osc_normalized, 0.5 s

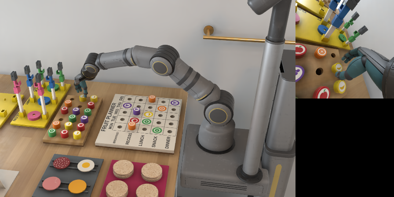R 639 -174 62, 0 0 -100, 72 -69 0, 39, tips 13 13 104, 20 65 105, 6 66 105. Base. Camera 122 1179 984, 14 -82 -56, -99 -16 -1

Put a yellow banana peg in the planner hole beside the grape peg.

[-0.001, 0.001, -0.115, 0.000, 0.000, 0.000, 0.35, 0.001, 0.024, 0.000, 0.003, -0.034, 0.000, 0.000, -0.035, 0.000, 0.000, 0.000, 0.000]
